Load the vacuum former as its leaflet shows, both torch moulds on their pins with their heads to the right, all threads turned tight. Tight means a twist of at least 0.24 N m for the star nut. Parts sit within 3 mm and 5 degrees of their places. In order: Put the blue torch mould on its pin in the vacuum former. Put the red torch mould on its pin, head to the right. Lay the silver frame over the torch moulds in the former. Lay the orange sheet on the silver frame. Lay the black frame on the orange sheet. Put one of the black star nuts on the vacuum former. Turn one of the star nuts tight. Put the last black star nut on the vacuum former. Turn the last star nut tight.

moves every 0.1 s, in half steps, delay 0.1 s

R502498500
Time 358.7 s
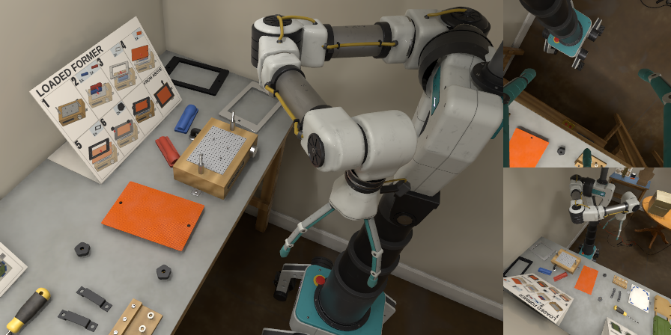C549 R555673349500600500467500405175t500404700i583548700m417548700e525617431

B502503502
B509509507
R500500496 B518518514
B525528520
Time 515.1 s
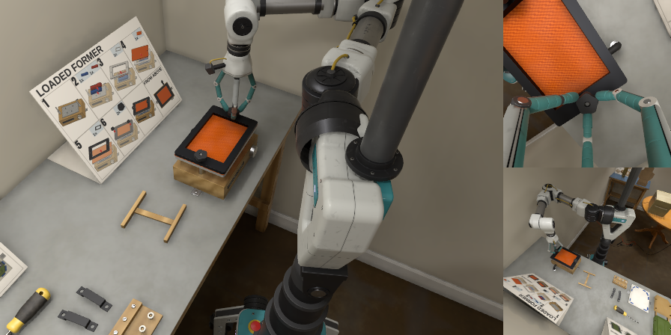C549 R507702475500600500522500598030t500478699i520510699m483511699e594623491

R500496496500652500500t500508498i489495497m509493497
R498496498500652500500e502504500
R498498498500652500500
R498498498500652498500m510493496
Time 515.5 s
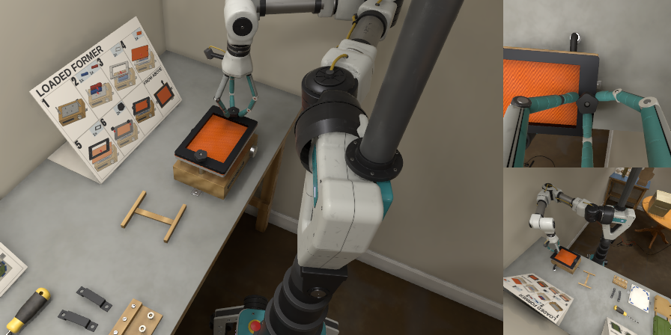C549 R507702475500600500583500555030t500478699i519511699m482511700e594622491

R498498498500652498500e498498502
R498498498500652500500
R498498498502650500500
R500496498502650500500t500508498i487493496m512491496e498496498
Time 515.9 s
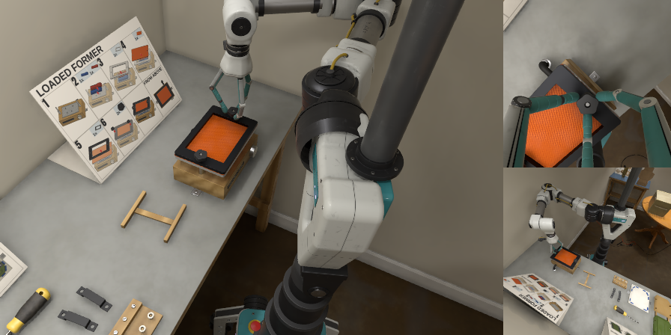C549 R506702475500600500593500462030t500479699i519511699m482511699e593621492

R500498500500652500500t500507498i489494497m510492496
R500498500500652500500e502502498
R500498500500652500500t500508498i488493496m511491496
R500498500500652500500t500509497i487492495m513490495e502500500
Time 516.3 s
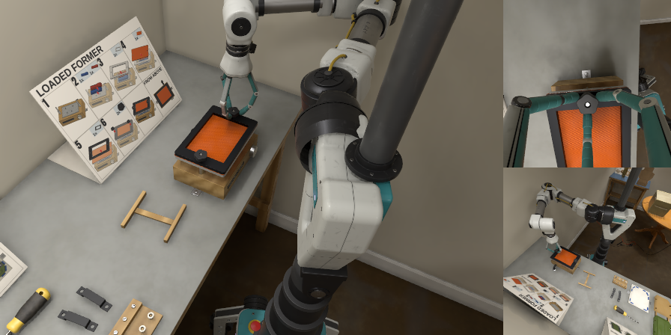C549 R506702475500600500531500405030t500479699i519511699m482511699e593621492

R500498500500652500500t500507498i488493496m511491496
R500498500500652500500t500509497i486492495m512490495e502496498
R500498500500652500500t500510497i484491495m514490495
R500496500500652500500m514489495e504498498
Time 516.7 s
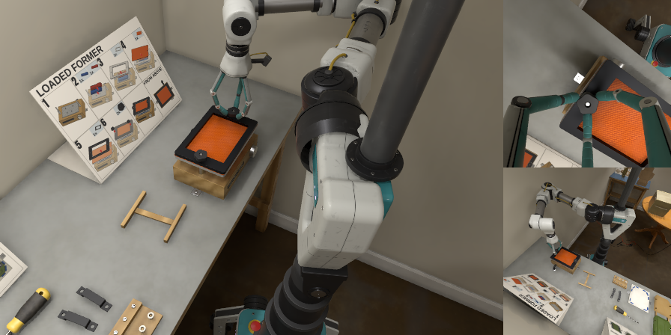C549 R506702476500600500447500415030t500479699i520511699m483511699e593620492

R502496500500644500500t500511497
R502498500500604500500
Ri483492495
hold
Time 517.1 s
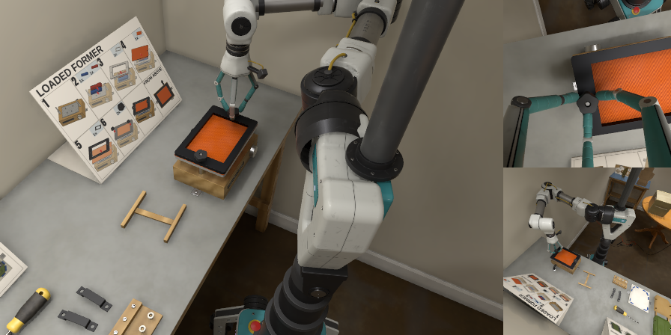C549 R506702476500600500408500462030t500479699i520510699m483511699e593620491

R500496498500506500500
hold
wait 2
R502498498500496500500t500506499i491496498m506494498
R502498498500484500500t500501500i500500501m500500501
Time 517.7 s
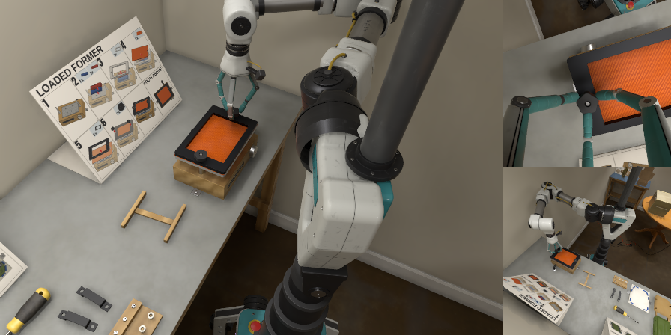C549 R506702476500600500406500467030t500479699i520510699m483511699e593619491

R502498498500442500500t500499500i501500500m499500500e504504498
R500498498500398500500t500498500i501500500m499501500
R500498496500366500500t500498500i502500499m499501499e502512502
R502496496500352500500t500497499i502500499m499502499
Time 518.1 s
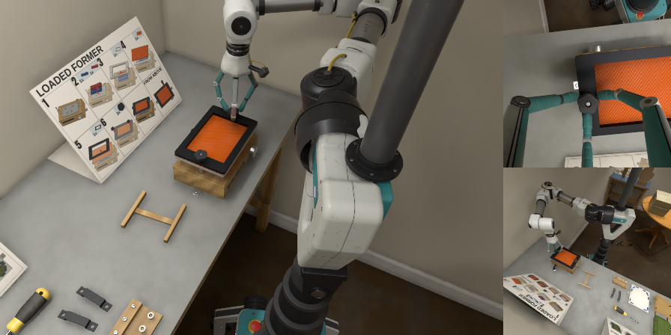C549 R506702476500600499423500436035t500477699i523512700m481511700e593620491

R502496496500348500500t500499499
R502498496500346500500m499501500e504504500
R500498496500346500500
R500498498500346502500e506508498
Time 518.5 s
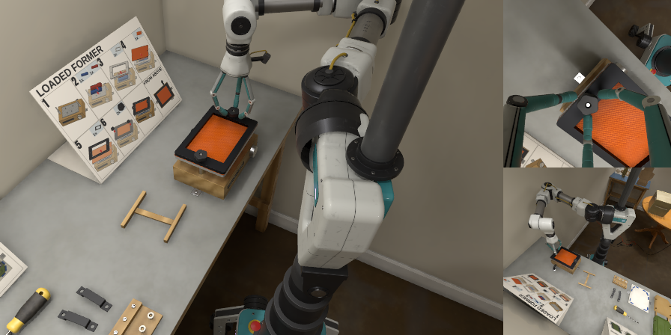C549 R507702476501600499489500401038t500475698i524512699m480513699e593620492

R502496498500346502500t500500501
R502498498500346502500m499500500e508508498
R502498498502346500500m498500500
R500498498502346500500
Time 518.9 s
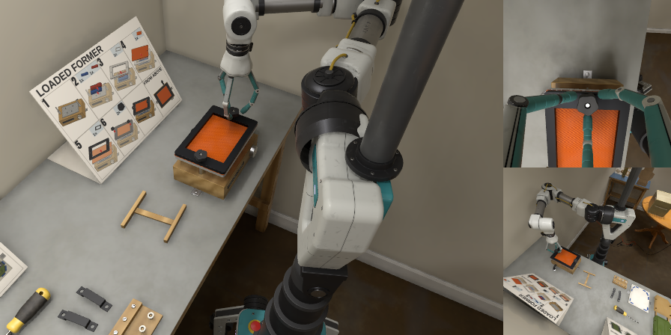C549 R507702476500600500570500428039t500475699i524512699m479513699e594621492

R500498498500346500500e504506500
R500498498500346500500t500499500
R500498498500346500500i499501500
R502498498500346500500t500498500e506504498
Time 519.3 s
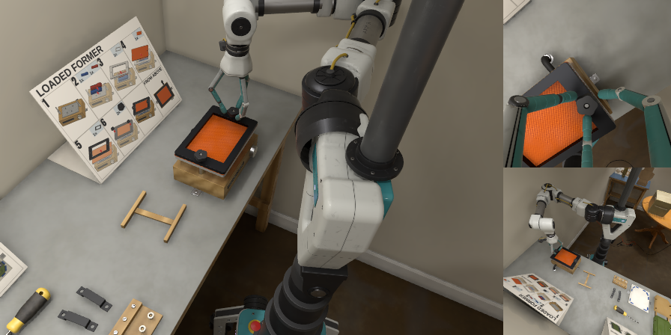C549 R506702476500600500600500508040t500475699i524512699m477513699e593622492

R502496496500346500500
R502496496498346500500
R502496498500346500500e506506498
R500498498500346500500m499500500
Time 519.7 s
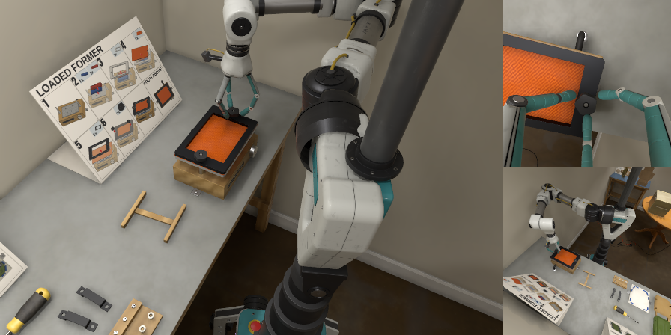C549 R507702476500600500547500588041t500473699i523513699m477513699e594622492

R500498498500346502500
R500498498500346500500e502502498
R500498498500346500500
R500498498500346500500e504510500
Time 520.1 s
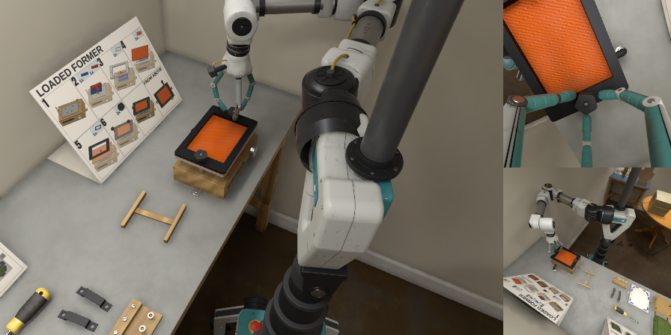C549 R507702476500600500462500592041t500473699i523513699m477513699e594623492

R500498498500346500500
R502498498500354500500
R502498496500394500500
hold
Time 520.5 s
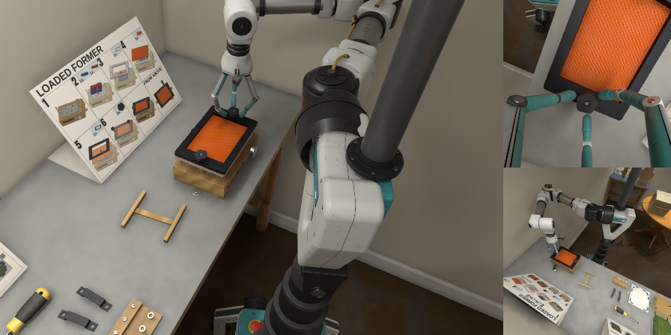C549 R507702476500600500405500532041t500473699i523513699m477513699e594623492

R500498498500478500500
Re502506498
R500498498
hold
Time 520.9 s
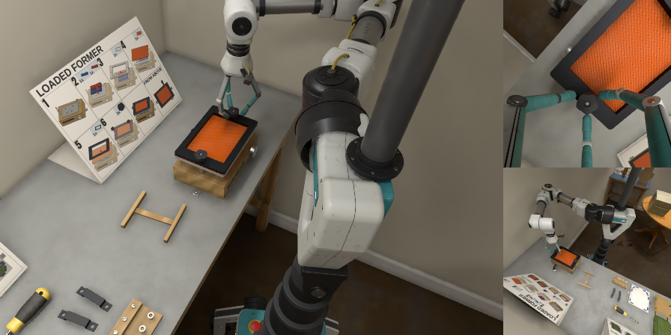C549 R506702476500600500401500516041t500473699i523513699m477513699e594623492

hold
Rt500504500i496498500m504498500
hold
Ri496498500m504498500
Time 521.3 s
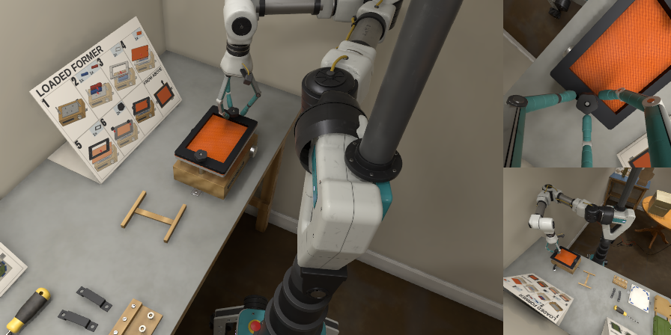C549 R506702476500600500401500516037t500475699i522512699m478512699e594624491

Rt500504500i496498500m504498500
Rt500499500i501500500m504498500
Ri501500500m504498500
Rt500505499i493496498m505497498
Rt500514496i483490494m515491494
Ri483490494
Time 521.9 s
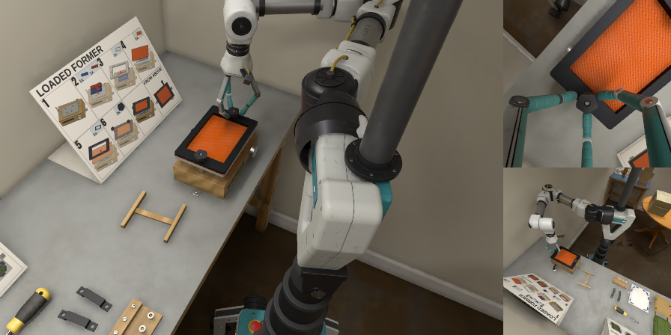C549 R506702476500600500401500516030t500478699i519511699m483510699e594624492

Rt500514496i481489494m517490494
R502496498500524500500t500515496i480488493m519489493
R502496498500566500500
R502496498500604500500i480489493e504498498
R502496496500626500500m518489493
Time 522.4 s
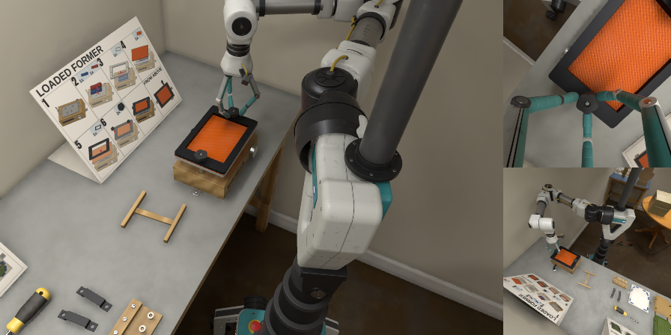C549 R507702476500600500407500536029t500478699i520511699m484510699e594623491

R502496496500634500500e502500498
R500498496500636500500
R500496496500638500500e502500498
R500496496500638500500
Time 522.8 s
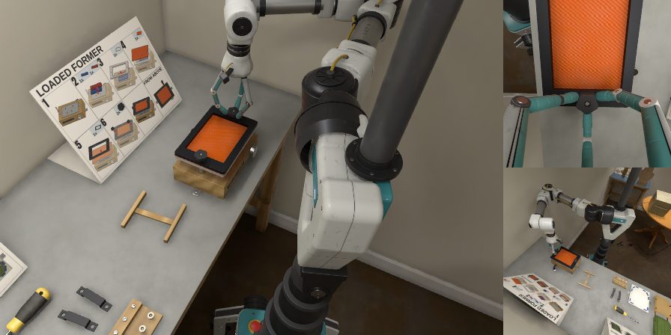C549 R507702476500600500457500590029t500478699i519511699m483510699e594623491

R500496498500638500500t500517495i477488492m521487492e504504500
R500496498500638500500t500519494i474487490m524486490
R500496498500638500500t500521493i472485489m526484489
R500498498500638500500e500496498
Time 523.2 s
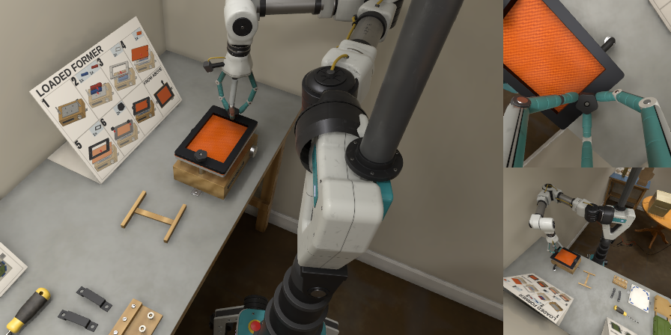C549 R507702476500600500524500597029t500478699i518511699m483509699e594623491

R498496498500638500500
R498496498500638500500m527485488e500498498
R498496498500638500500
R500496498502638500500e502502500
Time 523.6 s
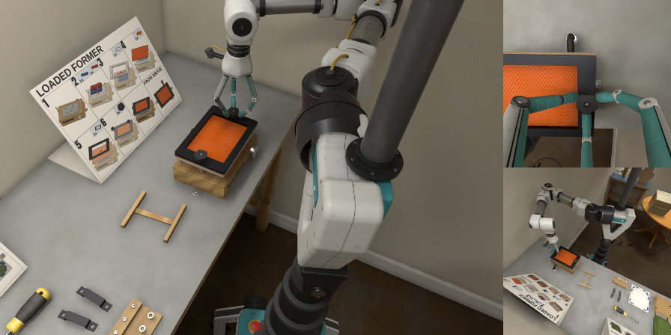C549 R507702475500600500586500551029t500479699i518511699m482509699e594622491

R500496500502626500500i474484489m527486489
R500496500500606500500
R500496500500588500500
R500496500500578500500
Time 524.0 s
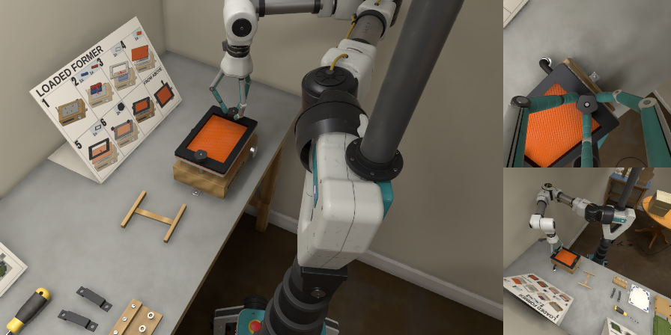C549 R507702475500600500597500475029t500479698i518511699m483510699e594621492

R500496500500574500500m528485488e502500498
R500496500500574500500
R500496500500574500500
R500496500502574500500e502500500
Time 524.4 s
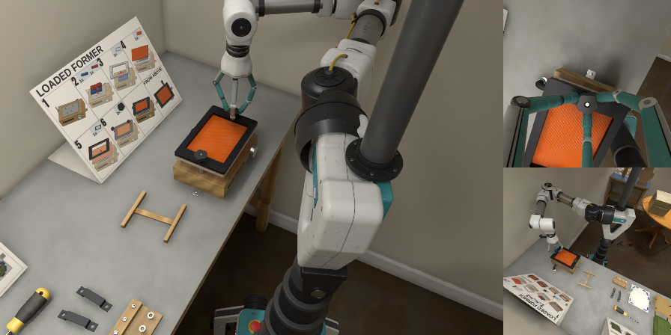C549 R506702475500600500577500436029t500479698i518511699m483510699e593621492

R502496500502572500500
R502496500500572500500
R502496500500572500500i472484488m527483488
R502496500500574500500e502500498
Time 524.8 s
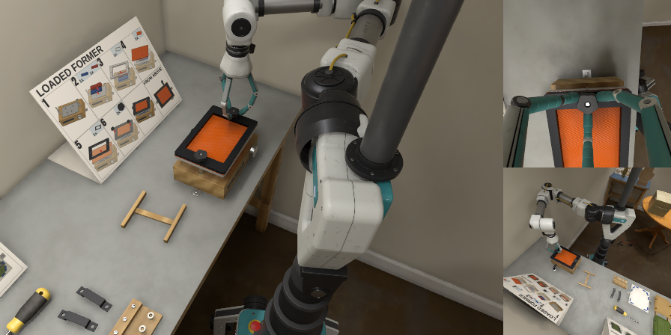C549 R506702475500600500549500413029t500479698i519511699m484511699e593621492

R502496500500574498500
R502496500500574500500i471486488m526482488
R502496500500574500500
R502496500502572500500e504500498
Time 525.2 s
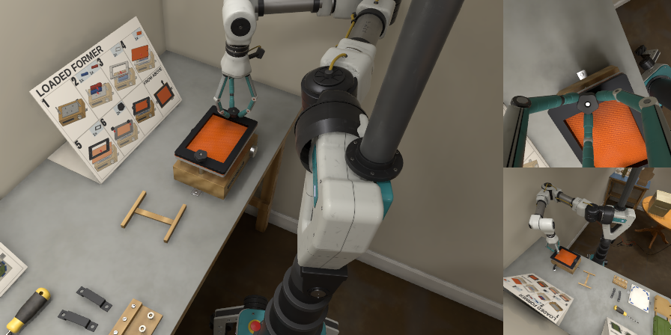C549 R506702475500600499510499400029t500479698i520510699m484512699e593621492

R502496500502572500500
R502496498500574498500i469487488m524480488
R504496498500566500500i467489488m522479489
R504496498500550500500
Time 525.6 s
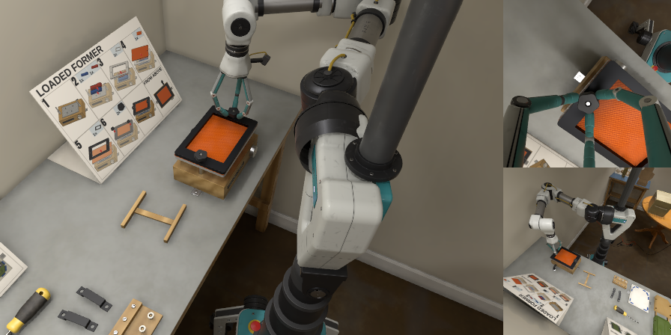C549 R506702476500600500464500407029t500479698i522509699m486513699e593620492

R504496498500536500500i466492488m521478489e506502498
R504496498500530500500
R504496498500528500500t500519494i465493488m521476489
R504496498500526500500
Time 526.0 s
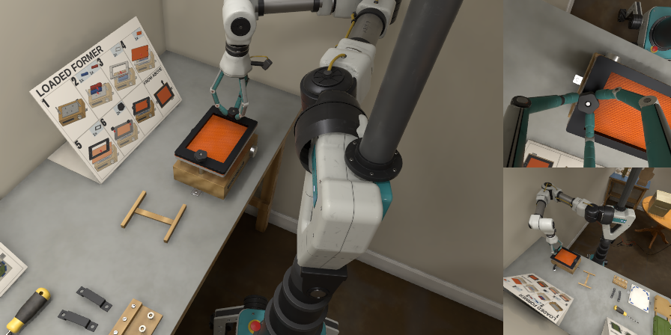C549 R506702476500600500445500417029t500480698i521509699m486514699e593620492

R502496496500526500500i465494488m519475489
R502498498500496500500
Ri464495488m519474489
hold
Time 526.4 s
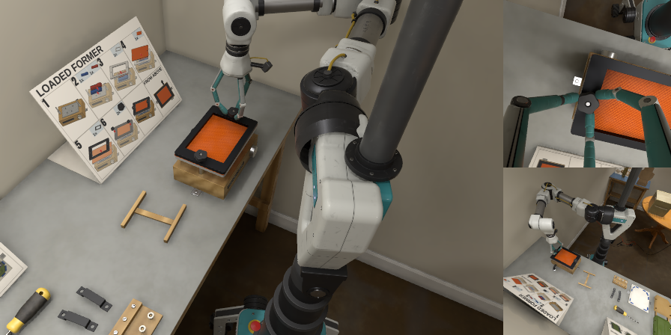C549 R506702476500600499438500422029t500479698i521509699m486513699e593620492

hold
Ri465495487m519474488
Rt500514496i473495491m515480492
Rt500505499i491499498m505493498
Rt500499500i501500500m500501500
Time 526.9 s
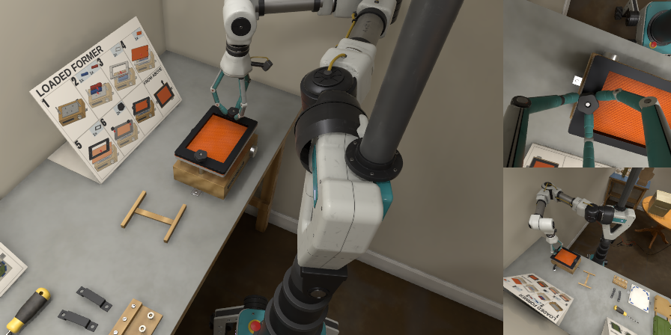C549 R506702476500600499443500418030t500479698i520510699m484513699e593620491

Rt500499500i501501500m499500500
Rt500498500i501501500m498500500
Rt500498500i501502500m498500500
Rt500494500i504503500m493502500
Rt500492501i505505500m490503500
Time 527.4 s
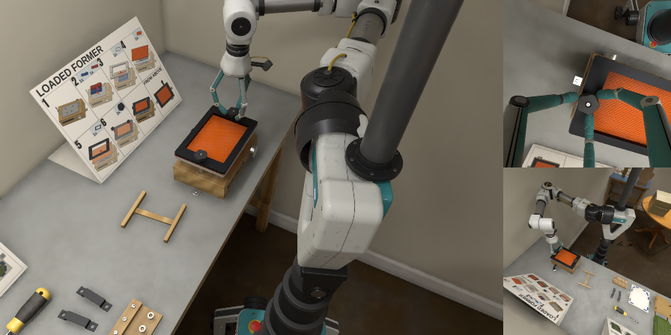C549 R506702476500600500442500419036t500476698i523512700m482515699e593620491

Rm492502500
Ri502502500m496500500
R500492496t500499500m499499500
R500474496t500499500m499499500
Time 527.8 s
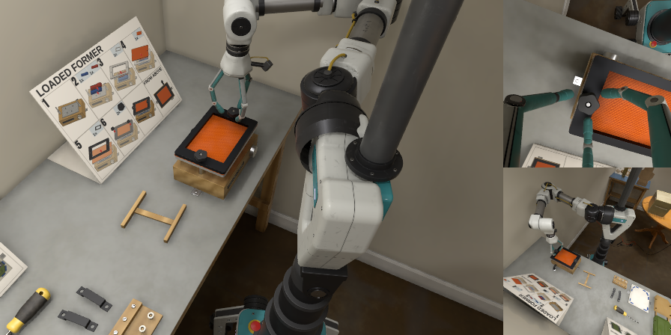C549 R506702476500600500442500419050t500469699i528516700m473517699e593620491

R500448496
R502418498e508506498
R500396498
R500396498
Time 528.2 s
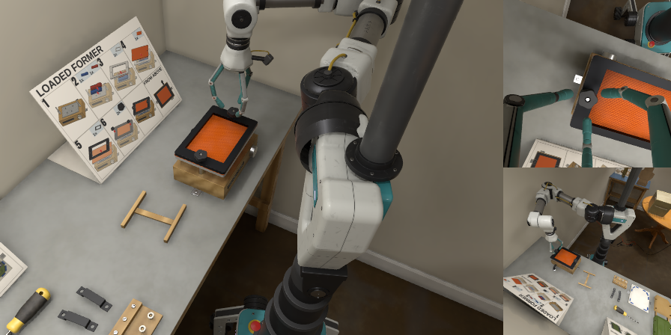C549 R506696476500600500442500419051t500468699i528516700m472516699e594620491

R500412496
R502442496
R502470498
hold
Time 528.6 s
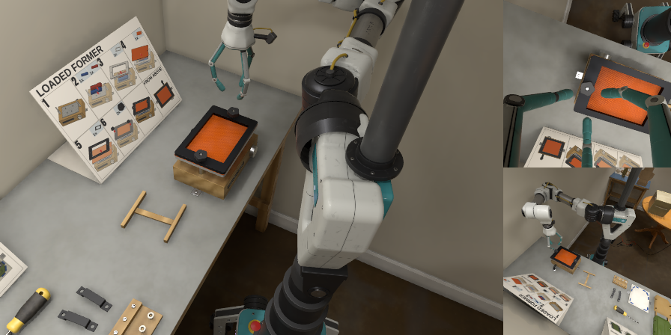C549 R506681476500600500442500419051t500468699i528516700m472516699e593620492

hold
hold
hold
hold
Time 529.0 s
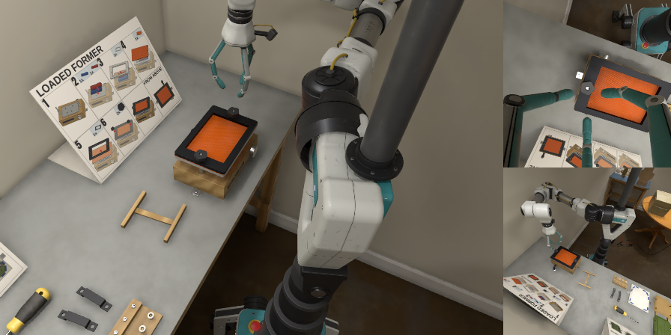C549 R506680476500600499442500419051t500468699i528516700m472516699e593620492

hold
hold
hold
hold
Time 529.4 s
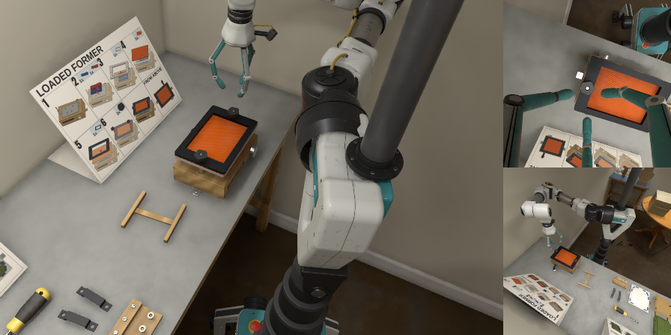C549 R506680476500600500442500419051t500468699i528516700m472516699e593620492

hold
hold
hold
hold
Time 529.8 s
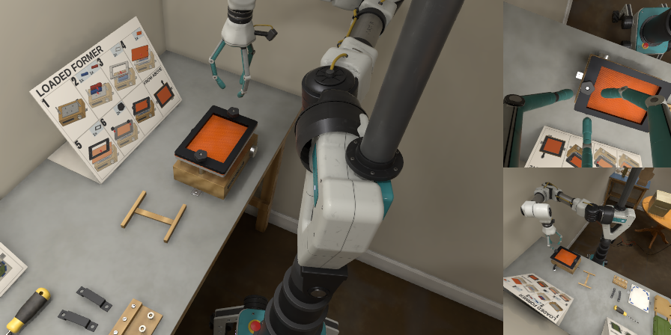C549 R506680476500600500442500419051t500468699i528516700m472516699e593620492

done
